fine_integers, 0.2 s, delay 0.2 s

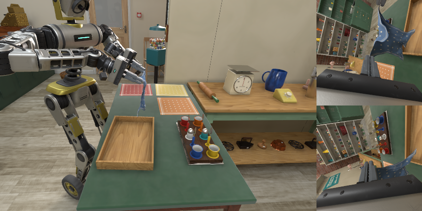R 522 -96 290, 81 41 -42, -38 -19 -91, 2. L 445 54 289, 92 4 -39, -38 -18 -91, 2. Base. Camera 907 -696 543, -38 80 -46, 89 45 4
52227,-9630,28981,-17675,10964,-6899,160,44533,5442,28921,-16680,13502,-10628,167,0,0,0

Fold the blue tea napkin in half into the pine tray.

52239,-9636,28978,-17664,10962,-6902,115,44551,5455,28912,-16666,13500,-10626,0,13,0,0
